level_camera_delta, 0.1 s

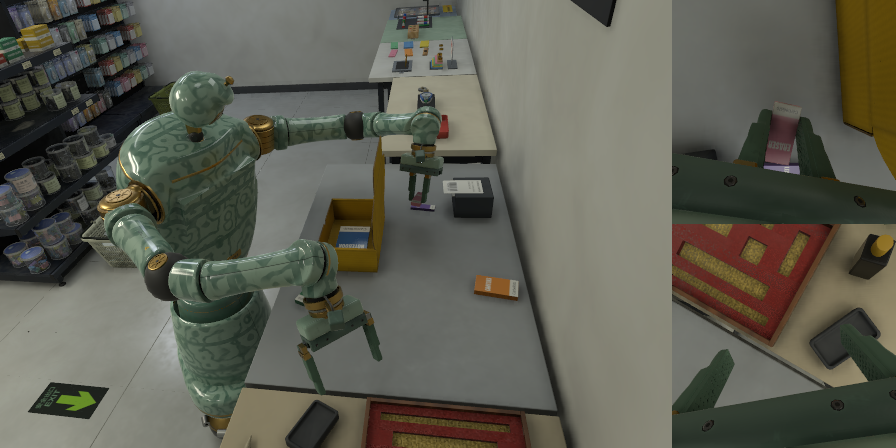R -39 678 518, 23 90 -36, -85 1 -53, 110. L 173 705 1118, -14 95 -28, -88 1 48, 27. Base. Camera 805, -5 57 82, 100 9 0

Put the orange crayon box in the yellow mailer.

R500500500 L499470500500513500498
